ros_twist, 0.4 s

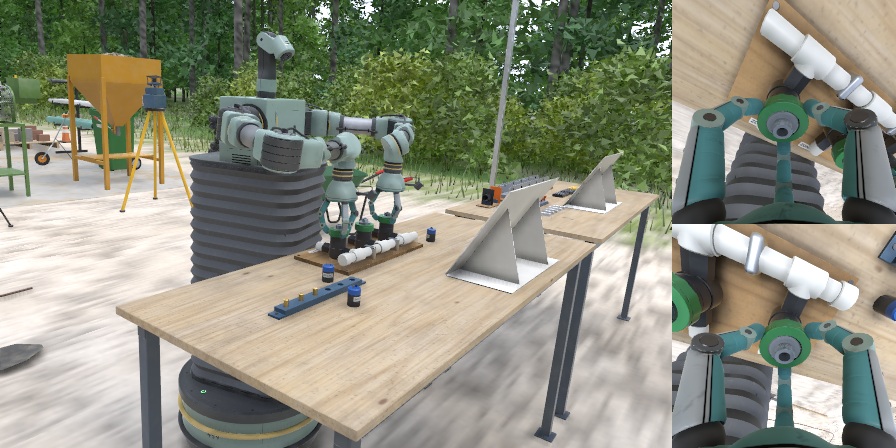R 378 -174 95, 0 0 -100, -40 -92 0, 53, tips 0 -33 146, 30 17 146, -30 19 146. L 447 74 96, -3 -1 -100, 74 -67 -1, 53, tips 0 33 146, 30 -17 145, -30 -18 146. Base. Camera 922 -1572 484, -36 90 -24, 92 38 6

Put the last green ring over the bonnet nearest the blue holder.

right_twist: {linear: {x: 0.002, y: -0.002, z: -0.001}, angular: {x: 0.00, y: 0.00, z: -2.24}}
right_gripper: {position: 0.038}
right_thumb: {thumb_x: 0.000, thumb_y: 0.000, thumb_z: 0.000}
right_index: {index_x: 0.002, index_y: 0.003, index_z: 0.002}
right_middle: {middle_x: 0.000, middle_y: 0.000, middle_z: 0.000}
left_twist: {linear: {x: -0.004, y: 0.001, z: -0.001}, angular: {x: -0.01, y: 0.01, z: -2.24}}
left_gripper: {position: 0.038}
left_thumb: {thumb_x: 0.000, thumb_y: 0.000, thumb_z: 0.000}
left_index: {index_x: 0.000, index_y: 0.000, index_z: 0.000}
left_middle: {middle_x: 0.000, middle_y: 0.000, middle_z: 0.000}
cmd_vel: {linear: {x: 0.000, y: 0.000}, angular: {z: 0.000}}
